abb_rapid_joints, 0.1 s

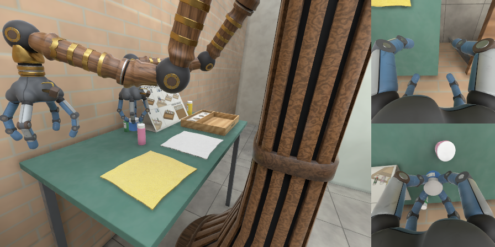R joints 24 37 -83 86 37 -90 17, 598 24 111, 1 0 -100, 76 65 1, 44, tips 0 -31 178, 32 -1 178, 1 32 178, -32 0 178. L joints -30 19 62 99 -17 -108 -81, 580 421 159, 0 0 -100, -70 71 0, 130, tips 0 75 179, 74 0 179, 0 -75 179, -74 0 179. Torso joints 595. Base. Camera -61 654 378, 46 -83 -31, -87 -49 4
T_ROB_R: MoveAbsJ [23.9,37.5,-82.7,85.8,36.8,-90.5,17.3], vmax, fine, tool0;
T_ROB_R: g_MoveTo 43.9;
T_ROB_R: Set_thumb [0.0,-31.2,177.7];
T_ROB_R: Set_index [31.6,-0.8,177.8];
T_ROB_R: Set_middle [0.6,32.3,177.8];
T_ROB_R: Set_ring [-32.0,0.1,178.1];
T_ROB_L: MoveAbsJ [-29.7,18.9,61.6,99.4,-17.4,-107.6,-81.2], vmax, fine, tool0;
T_ROB_L: g_MoveTo 129.9;
T_ROB_L: Set_thumb [0.0,74.9,178.8];
T_ROB_L: Set_index [74.0,0.0,179.2];
T_ROB_L: Set_middle [0.0,-74.6,179.0];
T_ROB_L: Set_ring [-74.0,0.0,179.2];
Set_torso [595.5];
Set_base [0.0,0.0,0.0];

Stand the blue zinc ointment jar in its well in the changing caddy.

T_ROB_R: MoveAbsJ [32.6,36.5,-86.3,94.2,36.4,-95.1,16.0], vmax, fine, tool0;
T_ROB_R: g_MoveTo 29.0;
T_ROB_R: Set_thumb [0.0,-19.0,172.2];
T_ROB_R: Set_index [12.7,-0.2,168.7];
T_ROB_R: Set_middle [-0.1,13.9,169.7];
T_ROB_R: Set_ring [-12.0,0.0,168.7];
T_ROB_L: MoveAbsJ [-29.8,18.8,61.6,99.5,-17.4,-107.7,-81.2], vmax, fine, tool0;
T_ROB_L: g_MoveTo 130.1;
T_ROB_L: Set_thumb [0.0,74.7,179.5];
T_ROB_L: Set_index [74.4,0.0,179.2];
T_ROB_L: Set_middle [0.0,-74.3,179.0];
T_ROB_L: Set_ring [-74.4,0.0,179.2];
